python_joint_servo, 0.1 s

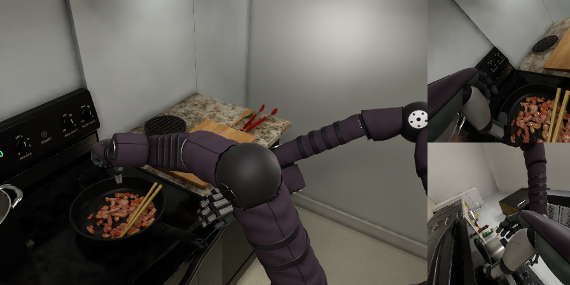R joints -20 48 25 99 81 49 -156, 347 338 1030, -4 82 -57, -48 49 73, 75, tips 15 -3 139, 21 87 141, 4 87 141, -12 88 136, -27 90 121. L joints 41 -3 10 112 -38 6 15, 522 591 1099, 27 19 -94, -88 -35 -32, 27, tips 15 -12 122, 15 -72 123, 6 -35 80, -9 -32 70, -22 -32 63. Torso joints 488. Camera -371 450 1749, 83 -14 -54, -17 -99 -1
right.servo_j([-0.349, 0.843, 0.433, 1.726, 1.405, 0.858, -2.721])
right.gripper.move(0.075)
right.move_thumb(0.015, -0.003, 0.139)
right.move_index(0.021, 0.087, 0.141)
right.move_middle(0.004, 0.087, 0.141)
right.move_ring(-0.012, 0.088, 0.136)
right.move_little(-0.027, 0.090, 0.121)
left.servo_j([0.714, -0.058, 0.174, 1.957, -0.665, 0.108, 0.268])
left.gripper.move(0.027)
left.move_thumb(0.015, -0.012, 0.122)
left.move_index(0.015, -0.072, 0.123)
left.move_middle(0.006, -0.035, 0.080)
left.move_ring(-0.009, -0.032, 0.070)
left.move_little(-0.022, -0.032, 0.063)
torso.move(0.488)

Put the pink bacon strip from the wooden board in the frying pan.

right.servo_j([-0.325, 0.796, 0.432, 1.760, 1.391, 0.879, -2.699])
right.move_thumb(0.015, -0.003, 0.140)
right.move_index(0.021, 0.087, 0.140)
right.move_middle(0.004, 0.086, 0.140)
right.move_ring(-0.012, 0.087, 0.136)
left.servo_j([0.859, -0.097, 0.295, 2.018, -0.794, 0.041, 0.403])
left.gripper.move(0.026)
left.move_middle(0.006, -0.035, 0.079)
left.move_little(-0.022, -0.032, 0.062)
